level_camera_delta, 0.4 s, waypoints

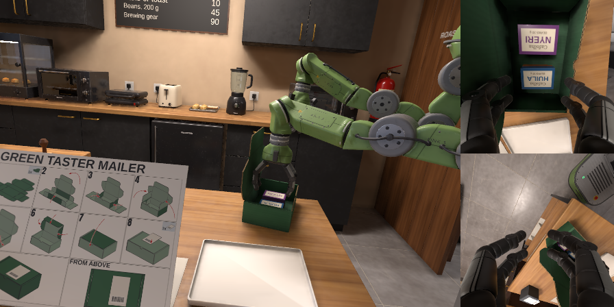R 272 203 1137, -12 99 -3, 46 3 -89, 34, tips 18 -25 146, 18 25 146, -18 25 147, -18 -25 146. L 169 354 857, 0 100 0, 95 0 -31, 87, tips 18 52 147, 18 -51 147, -18 -52 147, -18 52 147. Base. Camera 1243, 2 28 96, 100 -8 0

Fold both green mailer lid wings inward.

R500500500i500500500m500500500r500500500 L499464492501529501481t500486500i500510499m500511499r500489499 B500500500
